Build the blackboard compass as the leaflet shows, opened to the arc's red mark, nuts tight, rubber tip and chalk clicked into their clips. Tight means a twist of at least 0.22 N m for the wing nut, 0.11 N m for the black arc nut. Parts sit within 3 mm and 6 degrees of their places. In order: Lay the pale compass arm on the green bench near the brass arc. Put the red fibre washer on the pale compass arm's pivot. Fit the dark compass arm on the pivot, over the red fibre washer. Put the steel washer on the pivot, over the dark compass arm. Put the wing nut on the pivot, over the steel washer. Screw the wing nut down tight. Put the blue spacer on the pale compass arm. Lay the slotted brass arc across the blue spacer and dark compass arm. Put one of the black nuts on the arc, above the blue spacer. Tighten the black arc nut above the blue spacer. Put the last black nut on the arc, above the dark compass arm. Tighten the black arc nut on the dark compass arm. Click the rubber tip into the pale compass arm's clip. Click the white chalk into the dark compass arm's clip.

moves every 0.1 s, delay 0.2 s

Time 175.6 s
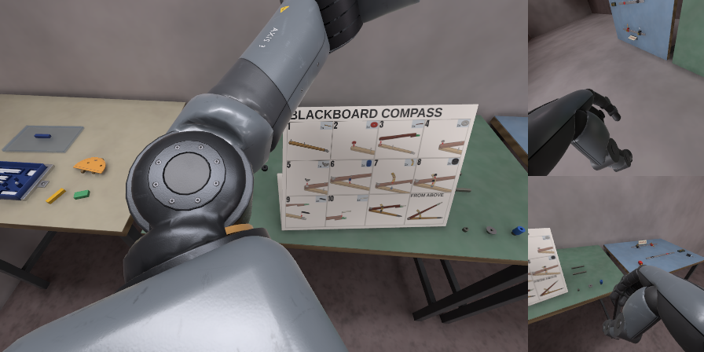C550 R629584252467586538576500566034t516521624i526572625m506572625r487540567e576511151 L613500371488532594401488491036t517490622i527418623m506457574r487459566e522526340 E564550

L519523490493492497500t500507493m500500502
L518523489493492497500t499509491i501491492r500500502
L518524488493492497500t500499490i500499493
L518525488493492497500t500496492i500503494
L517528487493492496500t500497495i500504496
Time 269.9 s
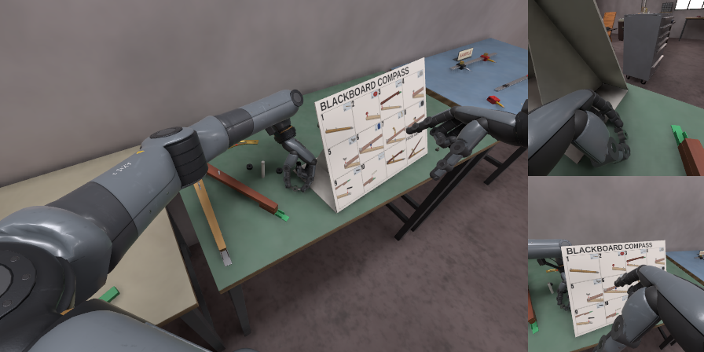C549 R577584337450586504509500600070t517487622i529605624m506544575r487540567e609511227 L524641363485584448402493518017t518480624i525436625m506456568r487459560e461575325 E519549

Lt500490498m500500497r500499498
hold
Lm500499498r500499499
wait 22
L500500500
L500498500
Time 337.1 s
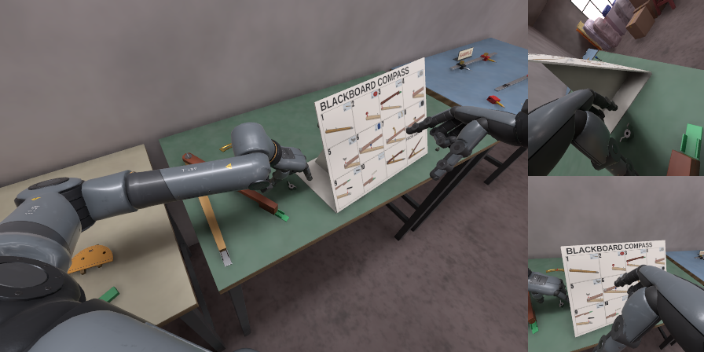C549 R577584337450586504509500600070t517487622i529605624m506544575r487540567e609511227 L517633362499598520406506466071t517513622i529395624m506456575r487460567e413588308 E519549

L500499501498492499500t500495501i499505501
L500499501498491498500t500495502i500505502m500500499r500500499
L500499501498491498500t500499501i500501500m500501500r500500501
L501499501498491498500t500497500i500503499m500500501r500500501
L500499501498491499500t500494499i500503499m500500501
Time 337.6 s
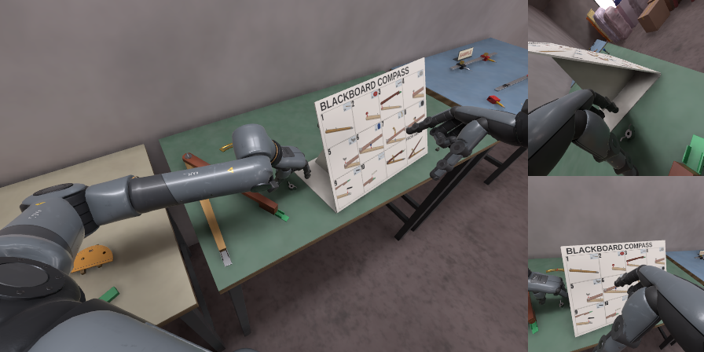C549 R577584337450586504509500600070t517487622i529605624m506544575r487540567e609511227 L517633362499599517412507453061t517506624i528402626m506456574r487460566e414591307 E519549

L500499501498491499500t500496500i500503500
L501499501499491498500t500496500i500505500r500500499
L501499501499491498500t500495500i500505500
L500499501498491498500t500496500i499509500
L500499501498490498500t500496500i500505500
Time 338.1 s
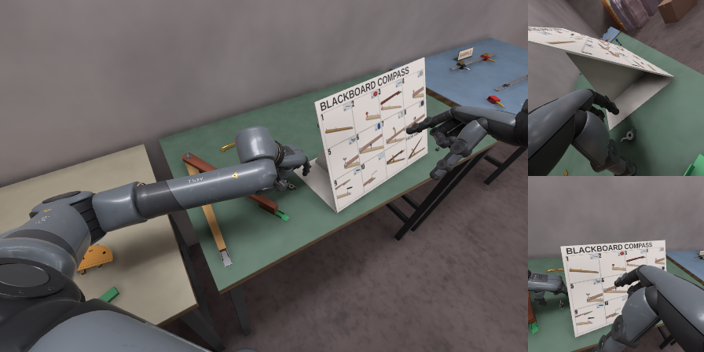C549 R577584337450586504509500600070t517487622i529605624m506544575r487540567e609511227 L518632363500599514422508438050t517499624i528409625m506456575r487460567e416595305 E519549

L500500501498490499500t500496500i500505500
L500500500497490498500i500505500
L500499500497489498500t500492500
L500499500498489498500t500491500i500505500e505504500
L500499500498489498500t500490500i500505500
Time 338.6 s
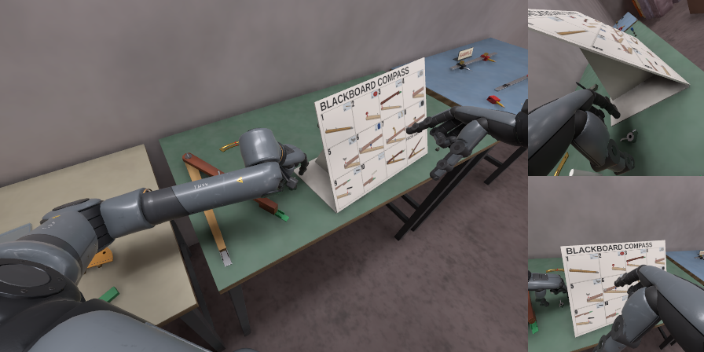C549 R577584337450586504509500600070t517487622i529605624m506544575r487540567e609511227 L518632363501600509434507426041t517494624i527417625m506456575r487460566e418598304 E519549

L500499501498489498500t499493500i499505500
L500500501498490499500t499493500i499505500
L500500500498490499500t500499500i500505500
L500499500498491499500t500498500i499505500
L500499500499494499500t500497500i499505500
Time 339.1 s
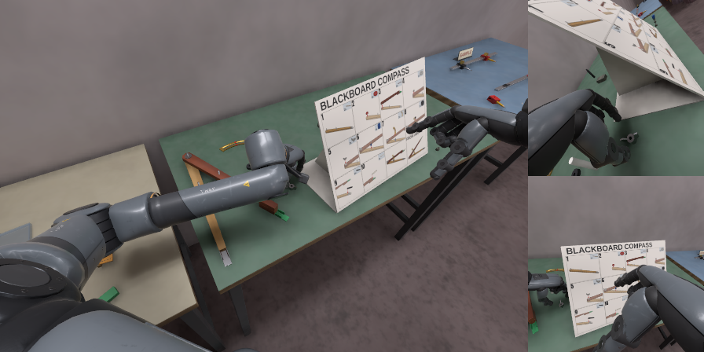C549 R577583337450586504509500600070t517487622i529605624m506544575r487540567e609511227 L518632363503600505452506412024t517481624i526425625m506456575r487460566e422601303 E519549

L500500500499497499500t500498500i500503500m500500499
Lt500493499i499506499m500500497r500500498
Lt500499500i500501500m500500499r500500501
Lt500499500m500500501r500500501
hold
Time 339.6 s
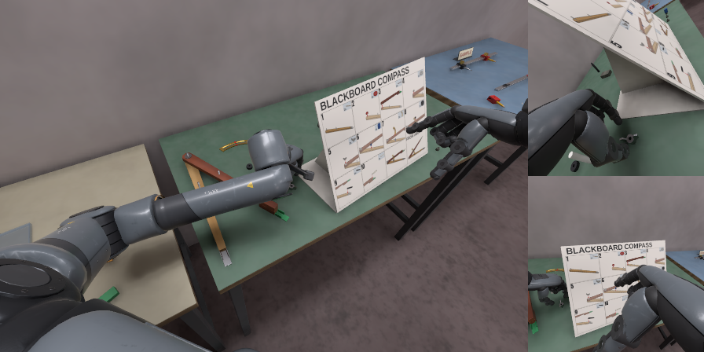C549 R577583337450586504509500600070t517487622i529605624m506544575r487540567e609511227 L518632363504600504458505410017t517477623i525432625m506456573r487460566e423602303 E519549

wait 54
L500503500
L501508500i500501500
L501513500500499500500t501495499i500505499m500500499r500500499
L501516500t500498500i500503500m500501500r500500499
L501515499t500497499i500503499m500500499
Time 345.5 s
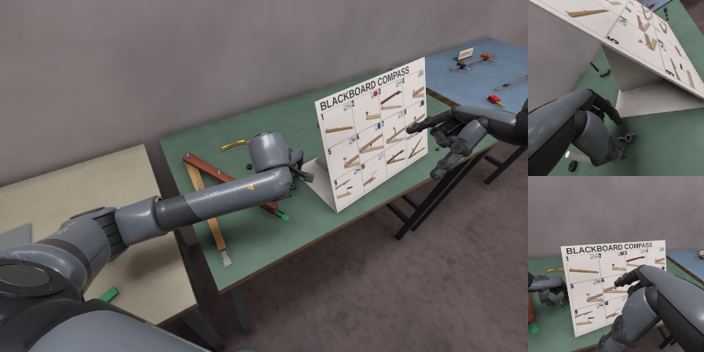C549 R577583337450586504509500600070t517487622i529605624m506544575r487540567e609511227 L518635363504600504458505409016t517476623i525432625m506456575r487460567e424603302 E519549

L500512500t500493499i499506499m500500498r500500498
L500508500t500499500i500501500m500499500r500500501
L500505500t501495499i500505499m500500499r500500499
Lt500503501i500496501m500500502r500500501
Lt500504501r500500501
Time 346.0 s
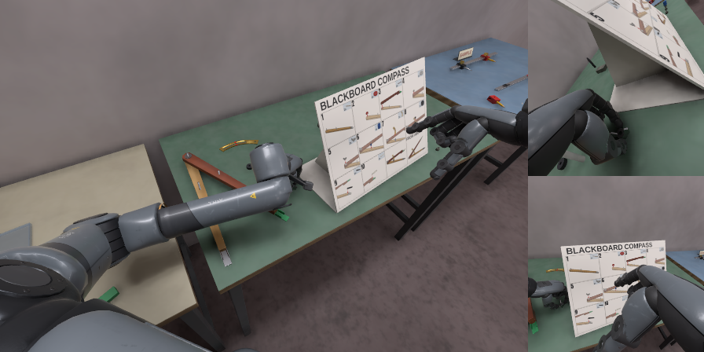C549 R577583337450586504509500600070t517487622i529605624m506544575r487540567e609511227 L519640363504600504458505409008t517471623i525437624m506456574r487460566e424604301 E519549

Lt500502501i500499501m500500501
Lt500498501i500504500
hold
Lt500496500i499505500
Lt500495500i499504500
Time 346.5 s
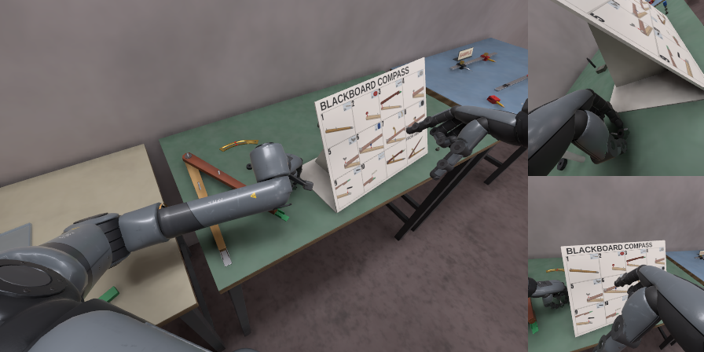C549 R577583337450586504509500600070t517487622i529605624m506544575r487540567e609511227 L519640363504600504458505409007t516470624i525438625m506456575r487460567e424604301 E519549

Li499505500
Lt501499500i500501500
Lt501493498i499506498m500500499r500500499
Lt502487496i499511495m500500497r500500497
Lt502483495i499515494
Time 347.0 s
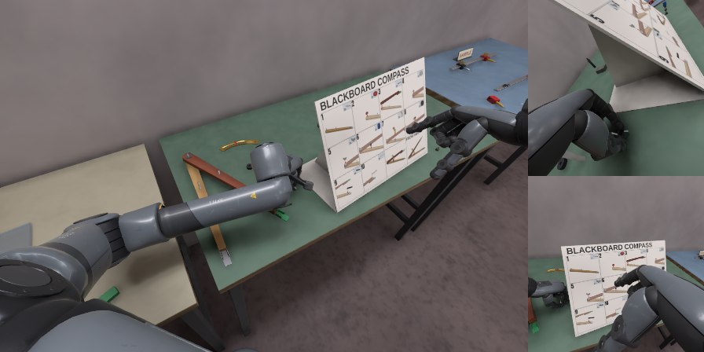C549 R577583337450586504509500600070t517487622i529605624m506544575r487540567e609511227 L519640363504600504458505409004t516469624i525441625m506456575r487460567e424604301 E519549

Lm500500497r500500497
L499502501t503484495m500500497r500500497
L499499501m500500497r500500497
L499494501m500500497r500500497
L499488500
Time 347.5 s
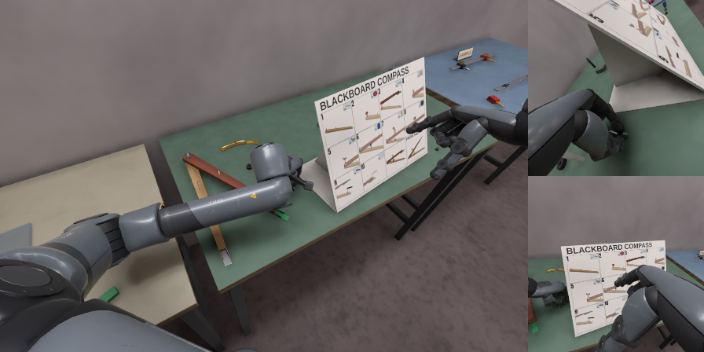C549 R577583337450586504509500600070t517487622i529605624m506544575r487540567e609511227 L519640363504600503458505409001t514467623i524443624m506456570r487460562e424604301 E519549

L500482499t506485495i499514494m500500497r500499497
L500478500
L500481500501500501500t506486496m500500497r500499498
L500487500
L500494500
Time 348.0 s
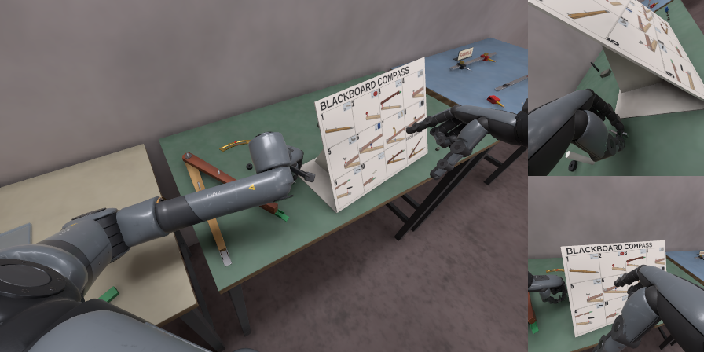C549 R577583337450586504509500600070t517487622i529605624m506544575r487540567e609511227 L518631363503600504458505409001t515466623i524443624m506456566r487459558e424602303 E519549

Lm500499498r500499499
hold
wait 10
Lt506485495
hold
hold
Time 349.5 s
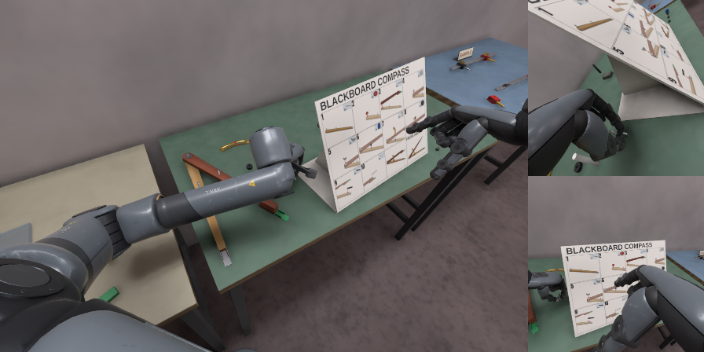C549 R577583337450586504509500600070t517487622i529605624m506544575r487540567e609511227 L518630363503600504458505409001t515467623i524443624m506455563r486458557e424602303 E519549

hold
hold
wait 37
L499504499
L499509498e496499498
L498515497
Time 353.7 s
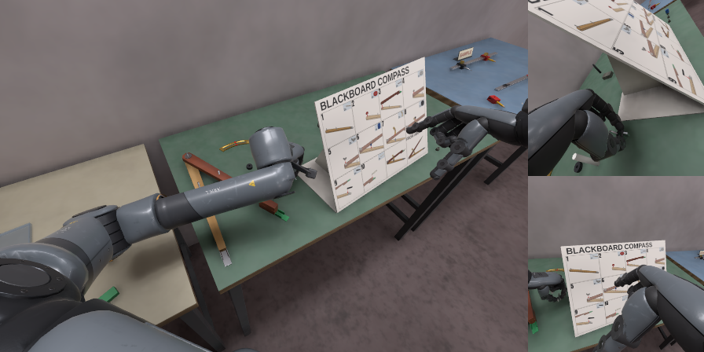C549 R577584337450586504509500600070t517487622i529605624m506544575r487540567e609511227 L518630363503600505458505409001t516467623i524443624m506455563r486458557e424602303 E519549

L497518497
L497518497
L498514498
L499509499
L500504500t505488497i499511496
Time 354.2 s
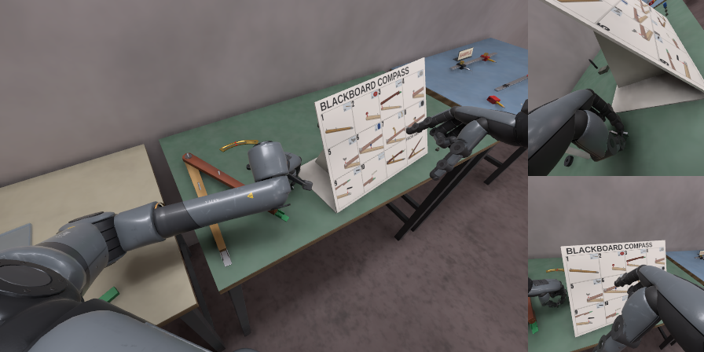C549 R577584337450586504509500600070t517487622i529605624m506544575r487540567e609511227 L517638361503600504458505409001t516467623i524443624m506455563r486458557e423603301 E519549

L500502500t502496499i500504499
Lt500501500i500499500
Li500499500
Lt500502500i500499500
Lt500503500i500499500
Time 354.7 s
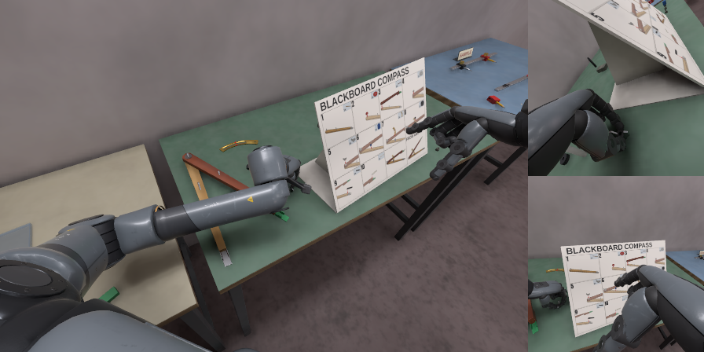C549 R577584337450586504509500600070t517487622i529605624m506544575r487540567e609511227 L517640361503600505458505409004t516468623i525440625m506455563r486458557e422604300 E519549

Lt500506500i501494500m500500502r500501502
Lt501510500i501491499m500501506r500501505
Lt501510500i501492500m500500506r500502506
Lt501509500m500500506r500501506
L500499500m500500506r500501505
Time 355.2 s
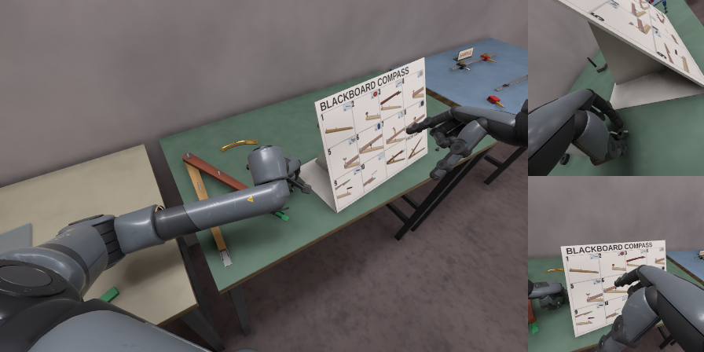C549 R577584337450586504509500600070t517487622i529605624m506544575r487540567e609511227 L517640361503600504458505409016t517476623i525432624m506456568r487459561e422604300 E519549

L500496500t500504501
L500491500t500500501m500501503r500500502
L500481499t500496500
L500473498t500495500m500500501
L499474498
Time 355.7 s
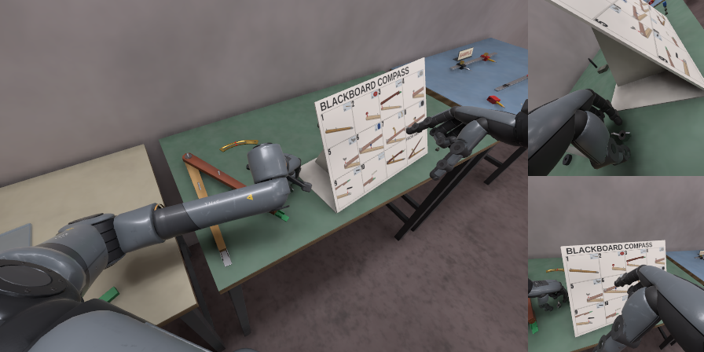C549 R577584336450586504509500600070t517487622i529605624m506544575r487540567e609511227 L517636361503600505458505409020t517480624i526431625m506456574r487460566e422603301 E519549

L499480498
L500488499
L500496500
hold
hold
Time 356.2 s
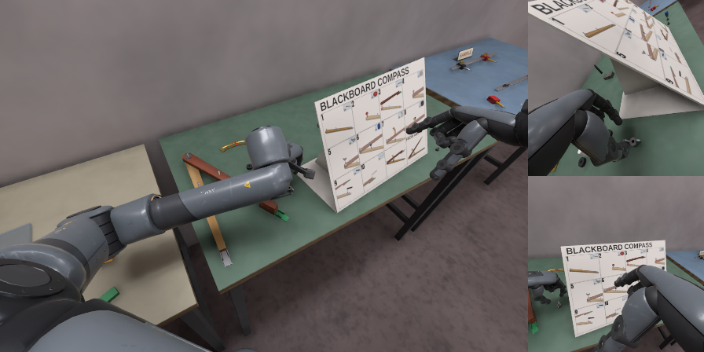C549 R577584337450586504509500600070t517487622i529605624m506544575r487540567e609511227 L517627361503600504458505409017t517477624i526431625m506456575r487460566e423601303 E519549

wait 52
Li500499500
Lt500507501i501491502
Lt499520502i502478502
Lt500530499i503470499
Lt500528497i502475497
hold
hold
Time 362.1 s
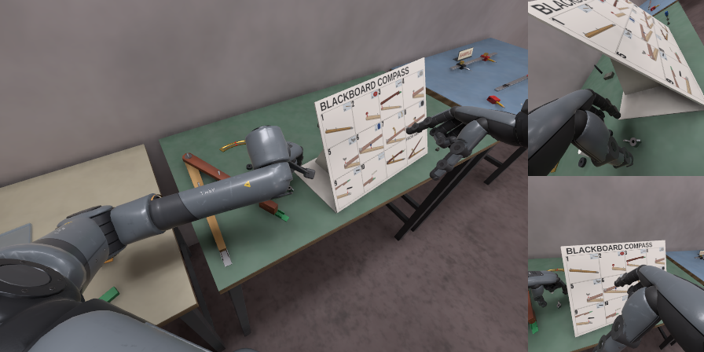C549 R577584337450586504509500600070t517487622i529605624m506544575r487540567e609511227 L517627361503600504458505409054t517500625i528404626m506456575r487460566e423601303 E519549

hold
Li500499500
hold
Lt500499500i500501500
Lt500499500
Lt500498501i500501501
Lt500498501
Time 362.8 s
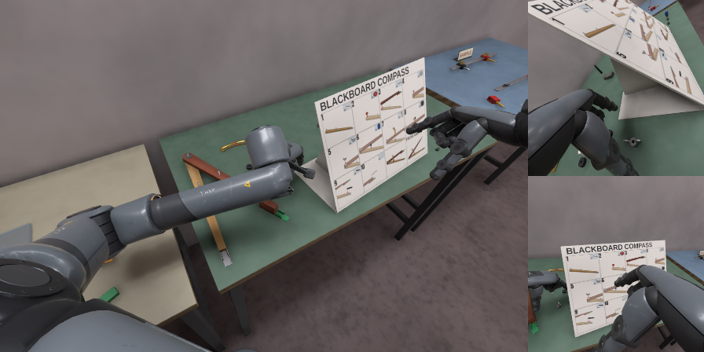C549 R577584337450586504509500600070t517487622i529605624m506544575r487540567e609511227 L517627361503600504458505409068t517512622i529398625m506456575r487460566e423601303 E519549

Lt500495502i500501500
Lt500492502i500503501
Lt500489502i499507502m500500498r500500498
Lt500496500i500504500m500500501r500500501
Lt500498501i500503501m500501500r500499500
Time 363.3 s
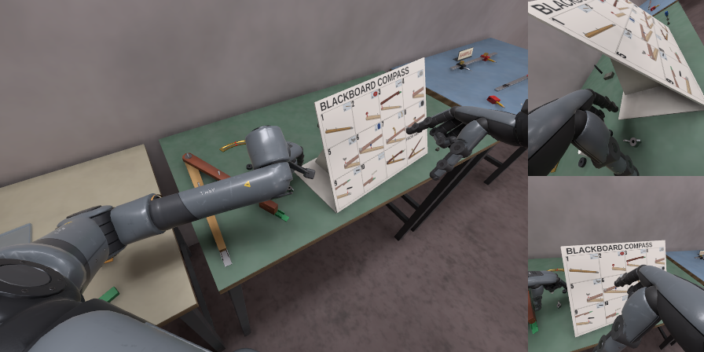C549 R577584337450586504509500600070t517487622i529605624m506544575r487540567e609511227 L517627361503600504458505409060t517505624i528400626m506456575r487460566e423601303 E519549

Lt500493501i500507501m500500497r500500498
Lt500502499i500500499m500499500r500500501
Lt500499500i500501500m500500501r500501500
Lt500495501i500502500m500500499r500500498
Lt501487501i500508500m500500497
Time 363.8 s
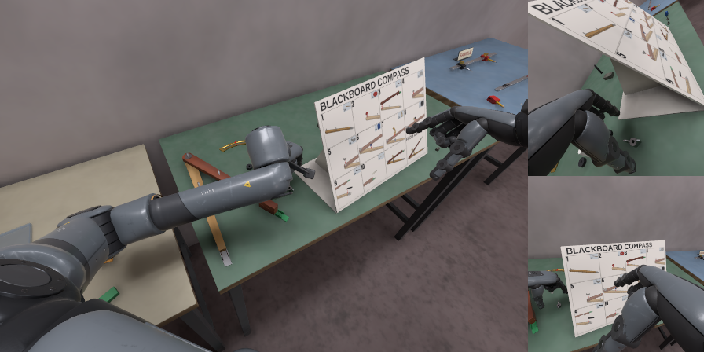C549 R577584337450586504509500600070t517487622i529605624m506544575r487540567e609511227 L517627361503600504458505409050t517499625i527410628m506456573r487460566e423601303 E519549

Lt500489501i500506500m500500497r500500497
Lm500500497r500500497
Li501498499m500500497r500500497
Lt500499500i501497499m500500497r500500497
Li501496499m500500497r500500497
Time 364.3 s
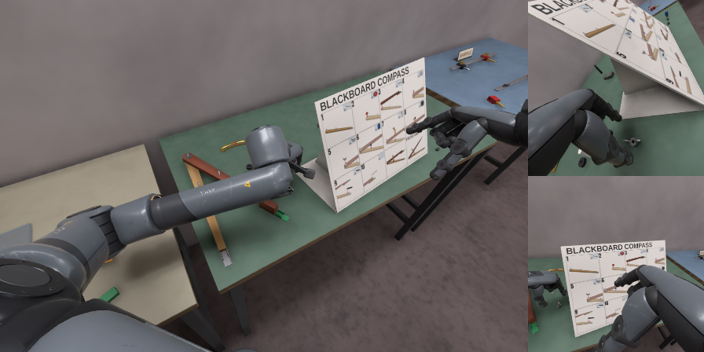C549 R577584337450586504509500600070t517487622i529605624m506544575r487540567e609511227 L517627361503600504458505409033t517488626i526421629m506456571r487460562e423601303 E519549

Li501496499m500500497r500499497
Li501496499m500500497
Li501496499m500500497r500499499
Li501495499m500499498r500499499
Li501495499r500499499
